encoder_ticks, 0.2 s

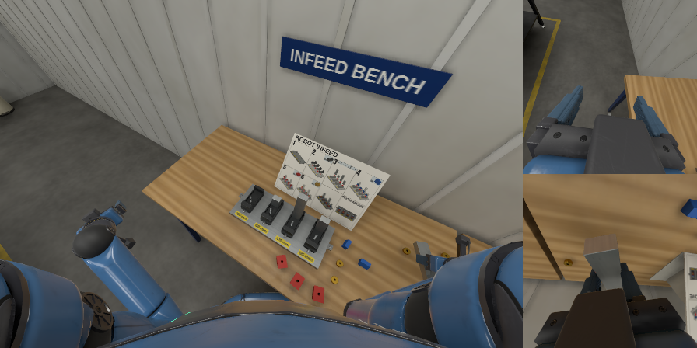R joints 75 2 111 19 -95 124, 257 -600 119, 39 -18 -90, 27 96 -8, 38. L joints 43 -10 138 0 -75 4, 392 507 265, 58 55 -60, 71 -70 5, 94. Torso joints 783. Base. Camera 104 -3 851, 61 -2 -79, -3 -100 0
2904,2068,3306,2267,964,3461,38,2537,1937,3614,2046,1199,2092,94,783,0,0,2048

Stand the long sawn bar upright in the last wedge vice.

2801,2045,3419,2207,864,3432,28,2538,1937,3613,2047,1200,2091,94,783,0,0,2048
